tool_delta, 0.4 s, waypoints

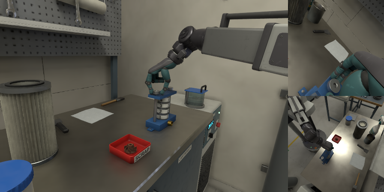R 58 155 654, 1 100 0, -94 1 35, 28, tips 15 26 122, 23 69 123, 7 69 122, -8 31 78, -18 32 70. Base. Camera 319, 1 26 96, 100 -4 0

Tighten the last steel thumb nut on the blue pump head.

R499501499499501458496t500503500i500499500m500499500r500500500l500500501 B500500501
